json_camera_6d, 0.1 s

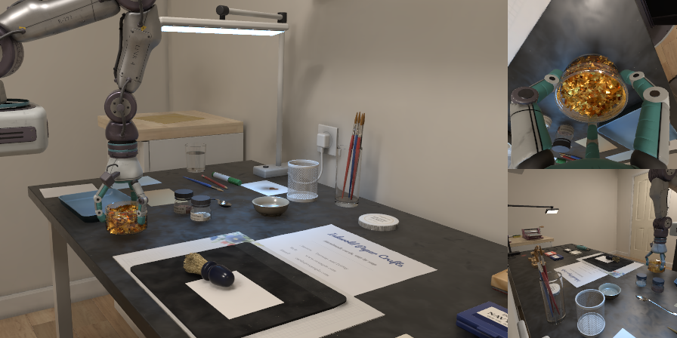R -269 96 1134, -1 97 22, -79 -14 59, 79, tips 0 -47 123, 39 23 123, -39 23 123. Camera 397, 1 -97 -22
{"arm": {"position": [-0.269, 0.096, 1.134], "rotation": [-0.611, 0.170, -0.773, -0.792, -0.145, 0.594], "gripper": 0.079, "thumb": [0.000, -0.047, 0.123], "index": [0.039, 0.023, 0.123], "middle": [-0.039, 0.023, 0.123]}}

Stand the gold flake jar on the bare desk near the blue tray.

{"arm": {"position": [-0.269, 0.108, 1.138], "rotation": [-0.611, 0.169, -0.773, -0.792, -0.144, 0.594], "gripper": 0.064, "thumb": [0.000, -0.037, 0.122], "index": [0.025, 0.015, 0.121], "middle": [-0.025, 0.015, 0.121]}}
